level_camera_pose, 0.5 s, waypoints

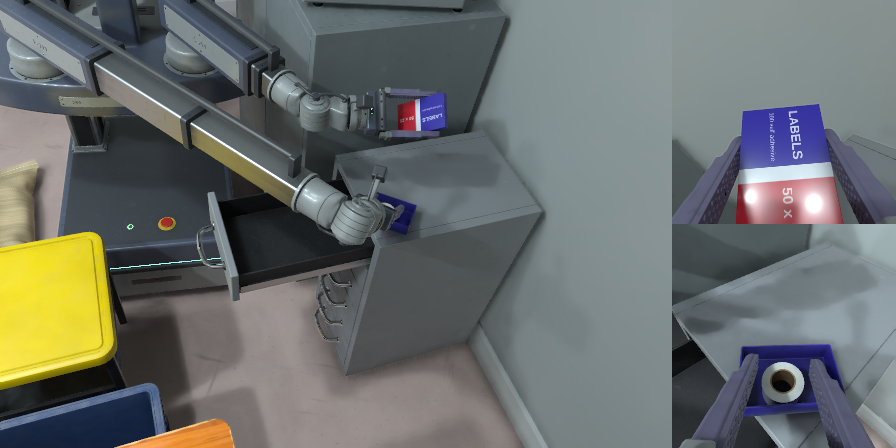R 196 868 785, 38 58 72, 88 0 -47, 49. L 272 725 907, 100 -2 6, 6 50 -86, 72. Camera 1533, 8 77 64, 99 -10 0
R549717446538558572588500453049 L568681477600498506506550414072

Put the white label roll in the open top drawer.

R550722447535566566588500453049 L568681477600498506506550414066
